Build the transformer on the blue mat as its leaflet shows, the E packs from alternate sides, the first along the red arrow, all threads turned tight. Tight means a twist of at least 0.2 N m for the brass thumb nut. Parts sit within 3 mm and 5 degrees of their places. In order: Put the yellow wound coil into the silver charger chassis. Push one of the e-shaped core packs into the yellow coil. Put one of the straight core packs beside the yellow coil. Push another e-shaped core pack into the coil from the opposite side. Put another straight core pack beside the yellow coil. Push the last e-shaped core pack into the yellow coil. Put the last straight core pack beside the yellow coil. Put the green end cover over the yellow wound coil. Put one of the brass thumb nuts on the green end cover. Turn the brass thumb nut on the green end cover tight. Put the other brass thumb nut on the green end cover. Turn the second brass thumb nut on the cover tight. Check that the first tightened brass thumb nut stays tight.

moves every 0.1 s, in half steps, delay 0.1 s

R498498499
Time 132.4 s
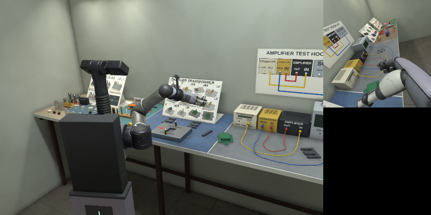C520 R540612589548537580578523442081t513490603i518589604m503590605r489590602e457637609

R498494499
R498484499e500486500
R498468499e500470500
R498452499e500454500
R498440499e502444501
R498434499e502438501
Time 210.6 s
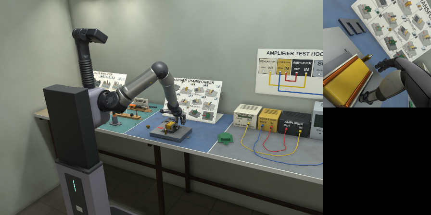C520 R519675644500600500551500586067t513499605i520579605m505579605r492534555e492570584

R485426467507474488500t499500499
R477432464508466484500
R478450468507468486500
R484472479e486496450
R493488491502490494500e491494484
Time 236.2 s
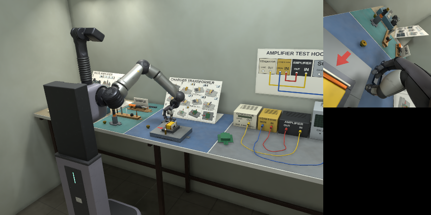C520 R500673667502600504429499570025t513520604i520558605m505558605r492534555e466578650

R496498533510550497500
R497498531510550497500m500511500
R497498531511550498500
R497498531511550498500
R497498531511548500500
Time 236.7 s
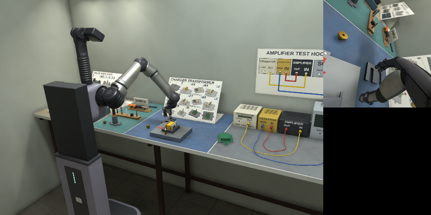C520 R500673674507599509457495590067t513500604i520579605m506579605r492534555e463574650

R497498531511548500500
R497498531511548500500
R495500532513550500500
R496498533513550500500
R497498531513550500500
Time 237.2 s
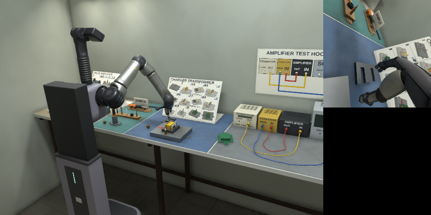C520 R500673680510599514490487599068t513499604i520579605m506580605r492534555e460571650

R497498531512548502500
R497500531514548503500
R497500531514548503500
R496500533514548503500
R497498531514548503500
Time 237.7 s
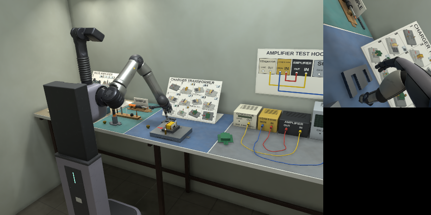C520 R500673687514597519524478595068t513499604i520579605m506580605r492534555e456571652

R495498530514546503500
R497498526514540503500
R497498520512530502500
R497498514508520501500
hold
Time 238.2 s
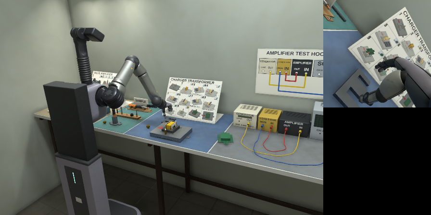C520 R500673693518596523551471581068t513499604i520579605m506580605r492534555e449572656

hold
hold
hold
R503504503492500505500
R505512508484500513500
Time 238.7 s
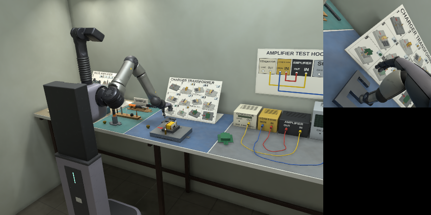C520 R500673694519595523555470578068t513499604i520579605m506580605r492534555e448573657

R509520516475500521500
R512526519469500525500
R512526519469498525500
R511528517473500522500
R508532512483500513500
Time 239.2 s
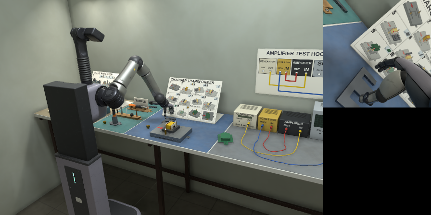C520 R501677696506600508557490581068t513499604i520579605m506580605r492534555e455572653

R504540506
R499542502
R498536499
R496524499500500500500
hold
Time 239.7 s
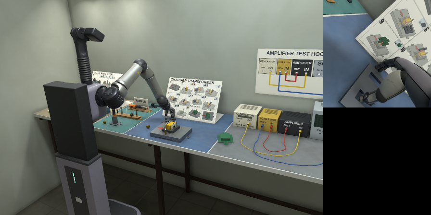C520 R502686698500600500558500582068t513499604i520579605m506580605r492534555e461578653

hold
hold
hold
Rt500506500i500495500m500495500
hold
Rt500506500i500495500
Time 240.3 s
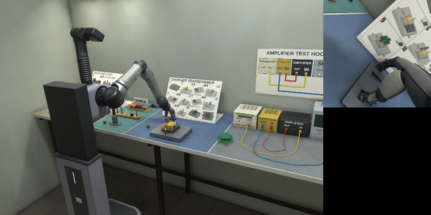C520 R502687698500600500558500582064t513502604i520577605m505579605r492534555e461579654

R497500497t500501500i500501500m500495500
Ri500501500m500495500
Rm500495500
Rt500502500i500499500m500499500
Rt500510500i500495500m500496500
Rt500518500i500491501m500492500r500500498
Rt501522498i500488500m500488499
Rr500500498
Rt501521498i499487500r500500498
Rr500500498
Rr500500498
hold
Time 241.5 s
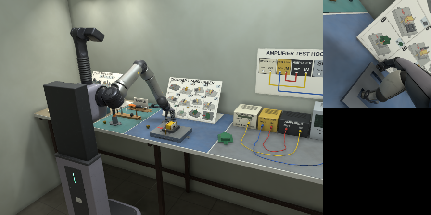C520 R502687697500600500558500582059t513505605i520576605m506577605r492534552e461579654

Rr500500498
hold
R498496499
R498488499r500501498
R498466495
R494442487
R488420464500498500500
R479412435500496500500i499488500r500501499
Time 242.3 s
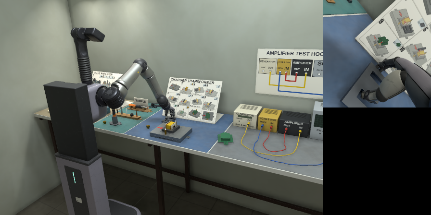C520 R502683697500600500558500582059t513505605i520576605m506576605r492535548e461576652

R474424403500494500500
R468444384500494500500e488428436
R464460372500494500500e488442440
R463470369500494500500e490450441
R463480369500494500500e500462442
